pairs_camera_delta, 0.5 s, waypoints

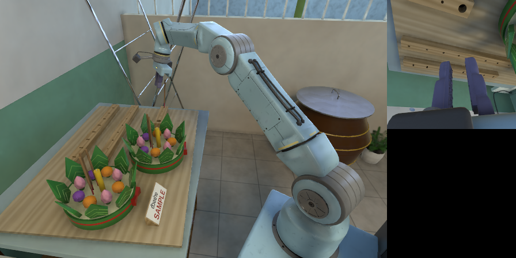R -146 -187 893, -23 85 48, 43 53 -73, 16. Base. Camera 547, 1 -83 -56

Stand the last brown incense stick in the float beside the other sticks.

position x=+18 y=-47 z=+54 rotation rx=-3.2 ry=+21.4 rz=+22.5 | base forward=+0 left=+0 turn_left=+0.0
